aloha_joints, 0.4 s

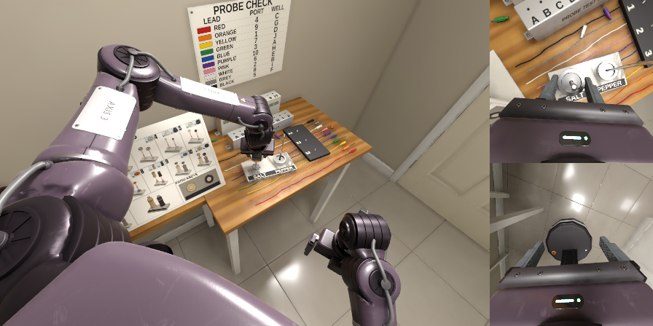R joints -2 1 -29 117 0 -114 29, 371 -56 90, 0 0 -100, 0 -100 0, 110. L joints 98 42 -124 89 -54 -20 -15, 598 303 96, 40 22 -89, 49 -87 0, 51. Torso joints 790. Base. Head 33 49. Camera 121 44 678, 54 36 -76, 55 -84 0
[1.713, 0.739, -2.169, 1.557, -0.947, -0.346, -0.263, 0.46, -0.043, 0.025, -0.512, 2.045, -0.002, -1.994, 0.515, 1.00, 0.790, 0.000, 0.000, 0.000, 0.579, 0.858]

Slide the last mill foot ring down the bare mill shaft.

[1.561, 0.711, -2.136, 1.464, -0.851, -0.402, -0.320, 0.39, -0.046, 0.027, -0.512, 2.043, -0.002, -1.988, 0.515, 1.00, 0.792, 0.000, 0.000, 0.000, 0.578, 0.859]
